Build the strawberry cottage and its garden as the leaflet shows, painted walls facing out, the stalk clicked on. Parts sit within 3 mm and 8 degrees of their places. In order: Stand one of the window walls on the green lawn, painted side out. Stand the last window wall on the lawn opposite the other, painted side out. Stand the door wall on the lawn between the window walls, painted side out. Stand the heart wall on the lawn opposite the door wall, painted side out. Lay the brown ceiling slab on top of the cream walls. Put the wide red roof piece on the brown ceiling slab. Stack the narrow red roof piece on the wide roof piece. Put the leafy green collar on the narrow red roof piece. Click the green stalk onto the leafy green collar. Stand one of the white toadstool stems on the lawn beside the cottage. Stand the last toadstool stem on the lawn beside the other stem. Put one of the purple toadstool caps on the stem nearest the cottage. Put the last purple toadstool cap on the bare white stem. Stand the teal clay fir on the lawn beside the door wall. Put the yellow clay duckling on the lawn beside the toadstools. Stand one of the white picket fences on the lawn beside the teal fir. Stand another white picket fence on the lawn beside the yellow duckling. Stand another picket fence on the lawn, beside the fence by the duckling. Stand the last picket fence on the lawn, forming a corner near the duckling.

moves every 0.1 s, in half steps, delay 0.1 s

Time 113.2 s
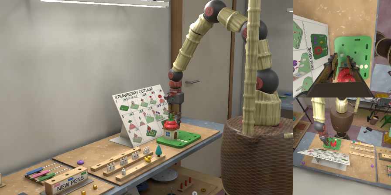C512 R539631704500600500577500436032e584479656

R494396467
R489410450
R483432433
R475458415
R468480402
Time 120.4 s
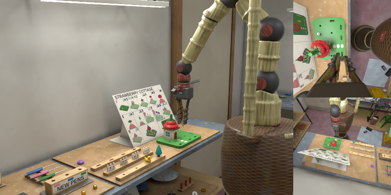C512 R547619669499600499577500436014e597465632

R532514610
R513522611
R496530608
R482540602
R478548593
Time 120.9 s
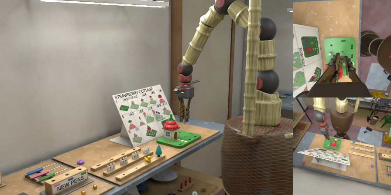C512 R551625698500600499577500436014e594472649

R482556568
R490556542
R495546520
R499530506
R500514500
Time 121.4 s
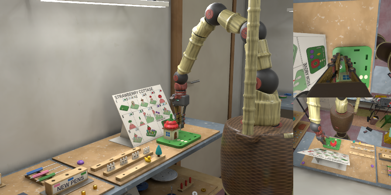C512 R547639711500600500577500436014e586484663

hold
hold
hold
R502500501
R502504501
R503506499
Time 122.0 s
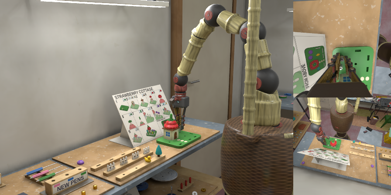C512 R547641711500600500577500436014e585485664

R503506499
R501506498
R500506500
R502506501
R503506499
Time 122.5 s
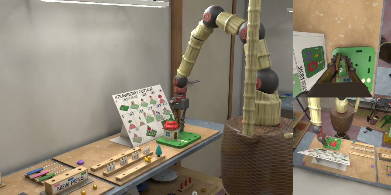C512 R547643711500600500577500436014e584487665

R503506499
hold
hold
R503498499500500500511
hold
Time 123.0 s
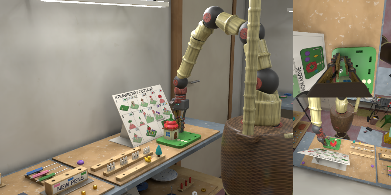C512 R547644711500600501577501436014e583488666

hold
hold
hold
hold
hold
hold
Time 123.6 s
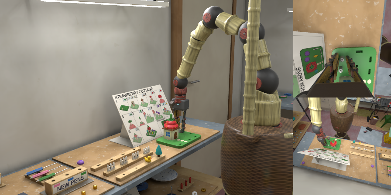C512 R547645711500600501577500436026e583488666

R503484499
R503468502499500502523
R505454507
R506448517500500500500
R513446542
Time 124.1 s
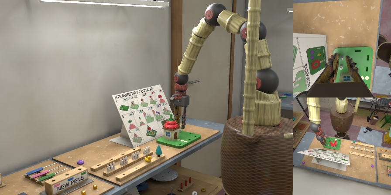C512 R547638712499600500577501436028e586484664

R519444568
R524444587
R527448591
R524452592
R519452593
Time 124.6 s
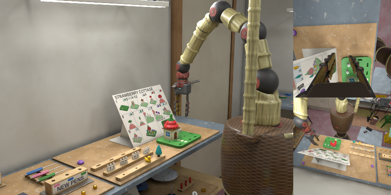C512 R552624732499600500577500436048e592481668

R511456595
R501460597
R483468596
R466472593
R449474586
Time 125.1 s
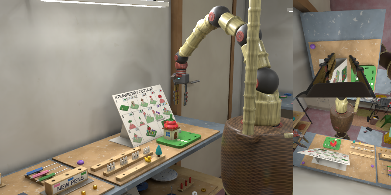C512 R551614759499600499577500436049e593487679

R438476578
R429478573
R428484570
R430502566
R434524559
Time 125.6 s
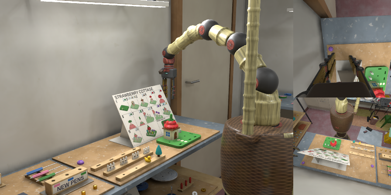C512 R533609780500600499577500436048e583503692

R446554547
R459578536
R474592522
R484592512
R495582502
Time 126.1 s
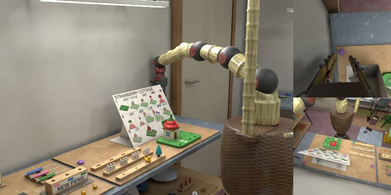C512 R521628791500600499577499436049e574531703

R500566500
R502544497
R502526497
R502510497
hold
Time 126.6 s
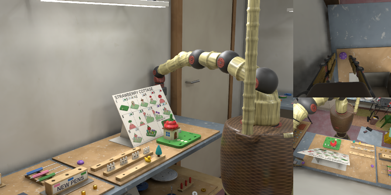C512 R520642792500600500577500436048e573543705

hold
hold
R503496495
hold
R505500496
R508510493
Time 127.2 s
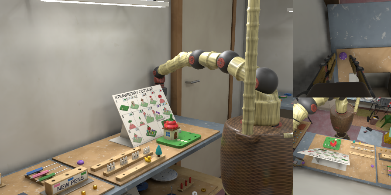C512 R520642792499600500577501436049e573543705

R509518492
R506520494
R503518495500500500478
R502516497
R502508497
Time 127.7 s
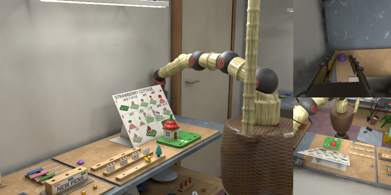C512 R521648791500600500577500436048e573545705

hold
hold
hold
hold
hold
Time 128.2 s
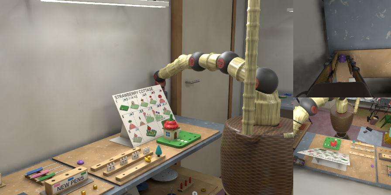C512 R521649791500600500577500436031e573546705

hold
hold
hold
R501496494
R502496492
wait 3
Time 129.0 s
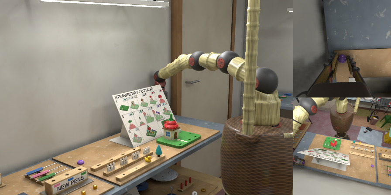C512 R521649791499600500577500436031e573545705

R502480497
R504460497
R504428497
R506406494
R508390491
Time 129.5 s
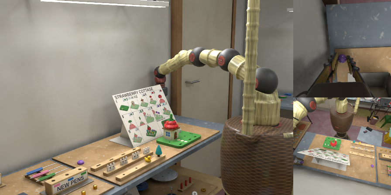C512 R521639791499600500577501436031e573539704

R515390481
R526394474
R538402462
R551426446
R563448432
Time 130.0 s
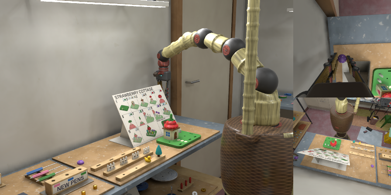C512 R528612784499600501577502436031e578514697

R567464421
R564470415
R559476407
R552482403
R537494397
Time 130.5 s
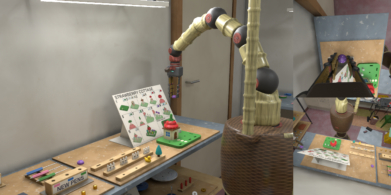C512 R545604762499600501577502436031e590488681

R520506392
R505518390
R492526392
R483534396
R476538399
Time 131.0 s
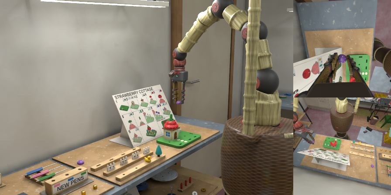C512 R548607736500600501577501436031e594476665

R475544401
R477548407
R480558418
R483568428
R489568450
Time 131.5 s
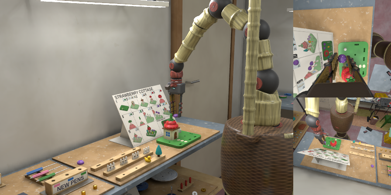C512 R540623709500600501577500436031e589476656

R495562472
R500544488
R502526497
R504510497
hold
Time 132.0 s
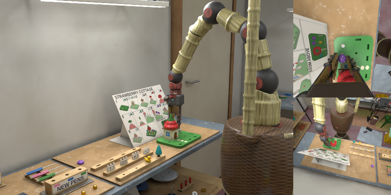C512 R539636704500600500577500436031e582482658

hold
hold
R502498501
hold
R503498502
R503496504
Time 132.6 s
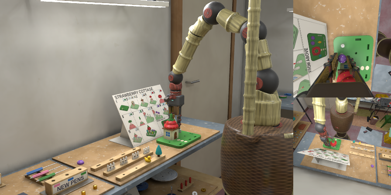C512 R539637703500600500577500436031e582483659

hold
hold
hold
R503500499
R502504501
R502506501
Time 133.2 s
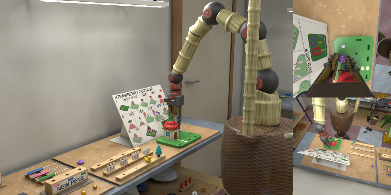C512 R539637704500600500577500436031e582483659

R502506501
R503506499
R503508499
R503506499
hold
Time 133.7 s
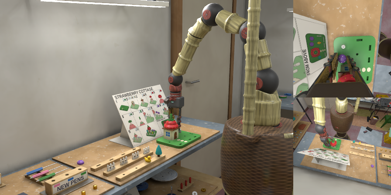C512 R539640704500600500577500436031e581485660

hold
R503498499500500500511
hold
hold
hold
hold
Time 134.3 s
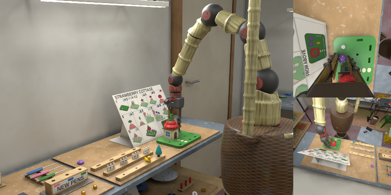C512 R539640704500600500577500436035e581485660

hold
hold
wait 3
R503494499
hold
hold
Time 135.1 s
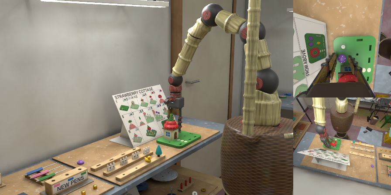C512 R539640704500600500577500436042e581485660

hold
R503484499
R503468499500500500506
R503448499
R503434495
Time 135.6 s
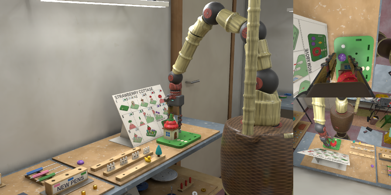C512 R539636704500600500577500436042e582483659

R498416487
R493402475
R488404456
R482418437
R470442419
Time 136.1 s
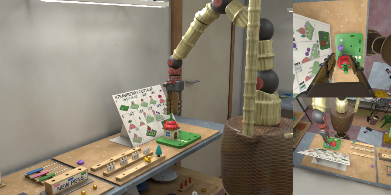C512 R537613697499600501577501436048e590471647

R459464410
R444482411
R431492420
R421504428
R415510434
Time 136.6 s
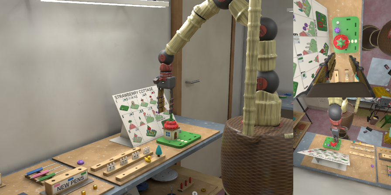C512 R522606674500600501577500436048e589466635

R413516439
R411518443
R410520445
R409520446
R409522446
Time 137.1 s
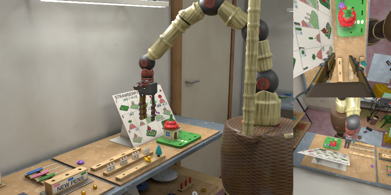C512 R498611658501600500577500436048e574473631

R409524446
R409524446
R409524446
R411526445
R411526445
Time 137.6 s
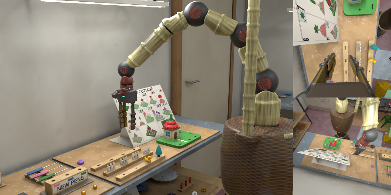C512 R473618644501600500577499436048e556484627

R411528445
R410528447
R410528447
R410528447
R413530446
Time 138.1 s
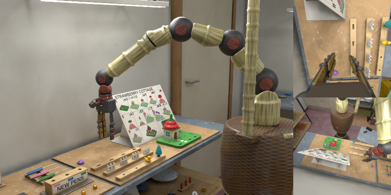C512 R448626630501600500577499436048e539501620

R413530446
R415530447
R419532452
R437536460
R457540474
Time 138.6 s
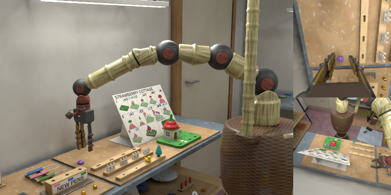C512 R424634616501600500577499436048e524525613

R482534487
R497524496
R503510499
R504502500
hold
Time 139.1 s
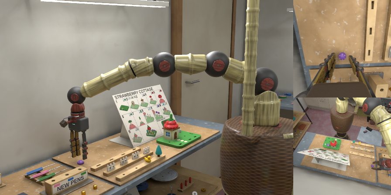C512 R420642613500600500577500436048e520538612

hold
hold
hold
R507494499
hold
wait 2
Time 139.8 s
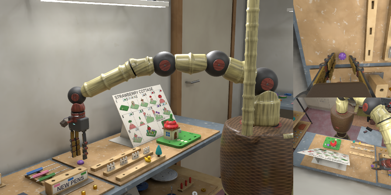C512 R420642613500600500577500436048e520537612

hold
R504506497
R503516495
R505520496
R503516499500502500478
R506514501
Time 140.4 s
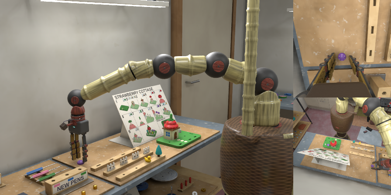C512 R420645613500600500577500436048e520540611

R506512501
hold
R505498498
hold
hold
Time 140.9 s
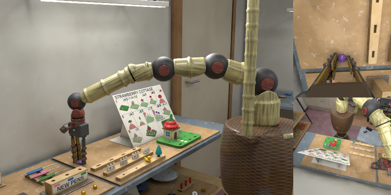C512 R420648613501600500577500436031e519543611

hold
R508480502
R516464509
R536450525
R560452541
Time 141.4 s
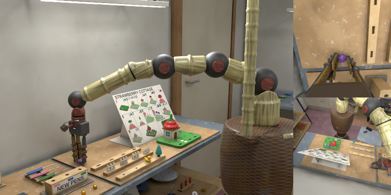C512 R421645613500600500577500436031e520539612

R576454552
R583460561
R586464562
R586464562501498498500
R585464561
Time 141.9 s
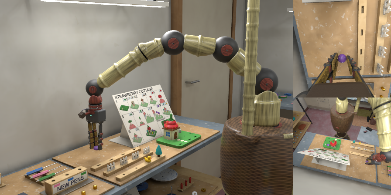C512 R440635628499600500576500436031e532513619

R586464562501500498500
R586466562
R585466564
R585468566
R584470568
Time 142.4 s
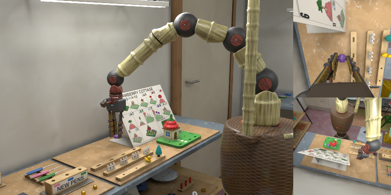C512 R463627645499600500577501436031e546495627

R583472569
R582472571
R581476573
R580478575
R579480576
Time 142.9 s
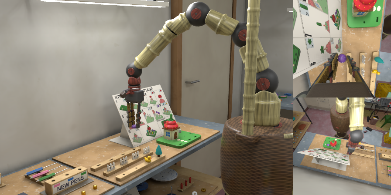C512 R485620664499600500577501436031e561484636

R578484578
R574488581
R573492582
R573494582
R577500580
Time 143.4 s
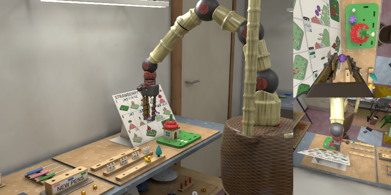C512 R505617685499600500577500436031e572478644

R581504576
R585510569
R589518557
R593528548
R593538534
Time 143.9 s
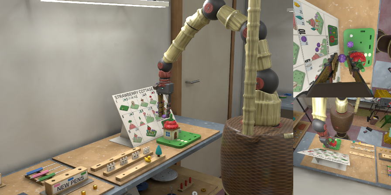C512 R526620705499600500577500436031e582478654

R588544522
R570548514
R548546509
R526538503
R509526500
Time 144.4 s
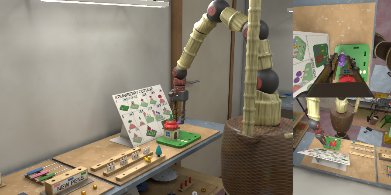C512 R546633711500600500577500436031e587481661

R504512497
hold
hold
hold
hold
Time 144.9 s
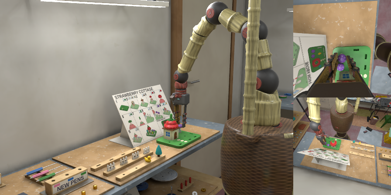C512 R547636711500600500577500436031e587483662

hold
R500498500
R500498500
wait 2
R502498501
R502504501
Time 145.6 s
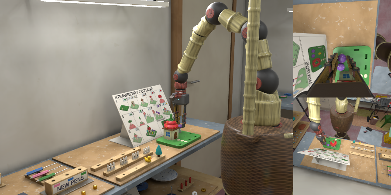C512 R547637711500600500577500436031e586483662

R502508501
R503508499
R503506499
R503506499
R503504499
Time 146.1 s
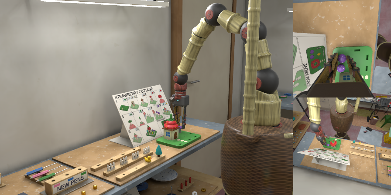C512 R547639711500600500577500436031e585485664

hold
hold
hold
R503498499500500500511
hold
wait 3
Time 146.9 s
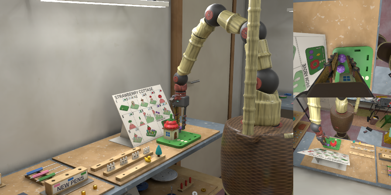C512 R547640711500600500577500436033e585485664

hold
hold
hold
R502482501
R500464500499500502505
R498444495
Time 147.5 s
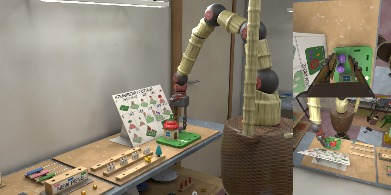C512 R547639711500600500577500436042e585484663

R496432486500498500500
R482422467500494500500
R469418446500490500500
R456428427498486499500
R449442416498482499500
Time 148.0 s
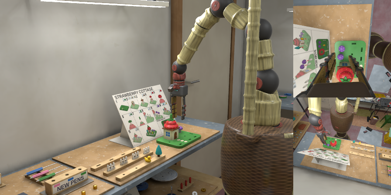C512 R543621704499600501579501439047e590474652

R445456410498482499500
R446462408500482500500
R448470404497482501500
R450476401497482501500
R455490397497482501500
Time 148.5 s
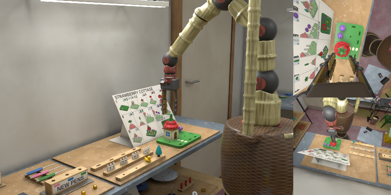C512 R528609680500600501588501453047e590467637

R463502394497482501500
R471518392497482501500
R477528390499482502500
R481532391499482502500
R481532391497482501500
